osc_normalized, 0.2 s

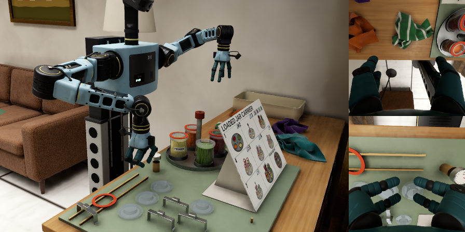R 356 -337 89, -1 1 -100, -3 100 1, 22, tips 19 -19 109, 19 19 109, -19 20 109, -19 -19 110. L 363 324 310, 0 0 -100, 0 -100 0, 112, tips 19 66 131, 19 -66 131, -19 -66 131, -19 66 131. Base. Camera 973 -1160 611, -48 82 -31, 86 52 3

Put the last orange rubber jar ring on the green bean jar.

[-0.056, -0.271, -0.081, 0.003, -0.001, -0.021, 0.61, 0.000, 0.000, 0.000, 0.000, 0.000, 0.000, 0.000, 0.000, 0.000, 0.000, 0.000, 0.000, 0.000, 0.000, 0.000, 0.000, 0.000, 0.000, -1.00, 0.000, 0.000, 0.000, 0.000, 0.000, 0.000, 0.000, 0.000, 0.000, 0.000, 0.000, 0.000, 0.000, 0.000, 0.000]
